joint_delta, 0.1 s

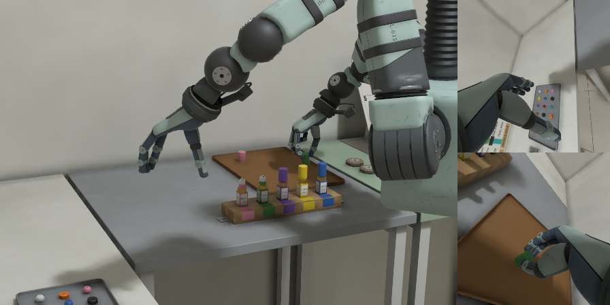R joints 135 39 -42 88 -50 -23 -62, 439 -486 865, -1 0 -100, 84 54 -1, 14, tips 12 25 104, 21 51 105, 5 52 105, -8 34 51. L joints 170 -13 -36 129 -34 -11 -11, 433 287 1053, 0 0 -100, -100 0 0, 81, tips 13 10 103, 18 -89 104, 3 -89 105, -11 -90 102. Torso joints 681. Base. Camera -109 1373 1444, 36 -89 -29, -92 -38 0

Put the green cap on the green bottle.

R533466483538500502508486t501510497i499494498m500494498r500500499 L500501499500500500499500 B500500500
